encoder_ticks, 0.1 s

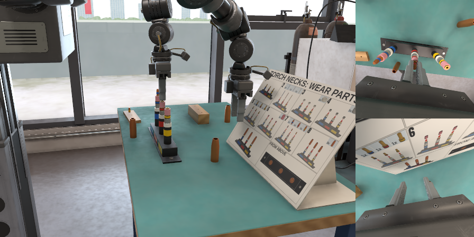R joints 95 4 -128 59 -59 22 -25, 641 -141 132, 0 0 -100, -9 -100 0, 45. L joints 111 -10 -127 107 -46 9 -162, 421 -7 174, 1 0 -100, -8 -100 0, 9. Torso joints 833. Base. Camera 240 -972 414, 23 92 -31, 97 -24 1
3125,2089,594,2714,1375,2304,1763,45,3315,1937,598,3264,1530,2152,209,9,833,0,0,2048

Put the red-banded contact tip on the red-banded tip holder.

3126,2089,594,2714,1375,2303,1763,45,3311,1936,597,3261,1531,2154,209,24,833,0,0,2048
